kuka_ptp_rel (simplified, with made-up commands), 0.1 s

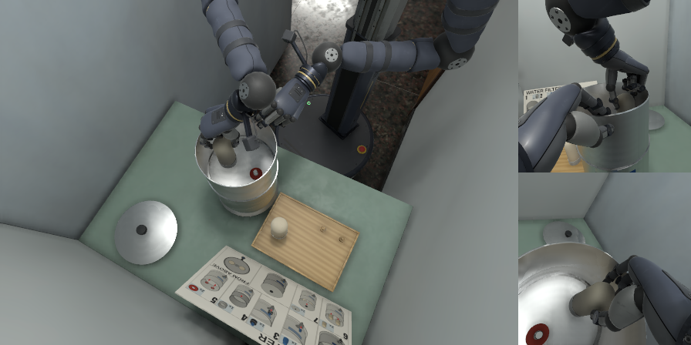R joints 61 -5 -85 65 25 -96 109, 572 52 290, 1 0 -100, 78 -63 1, 28, tips 14 17 124, 15 75 125, 7 45 63, -10 43 56, -22 42 51. L joints -15 11 -35 116 -59 -45 95, 458 71 303, 65 -30 -70, -74 -47 -48, 0, tips 15 -38 124, 23 -54 126, 6 -53 125, -10 -43 56, -22 -42 51. Torso joints 940. Base. Camera 690 396 995, -18 -30 -94, -75 66 -6

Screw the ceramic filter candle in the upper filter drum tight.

R: PTP_REL {A1 0.65, A2 -0.05, A3 -0.82, A4 -0.12, A5 1.20, A6 0.14, A7 0.63}
R: GRIP(13.2)
L: PTP_REL {A1 0.01, A2 0.02, A3 0.02, A4 0.07, A5 0.10, A6 -0.03, A7 -0.08}
L: GRIP(0.0)
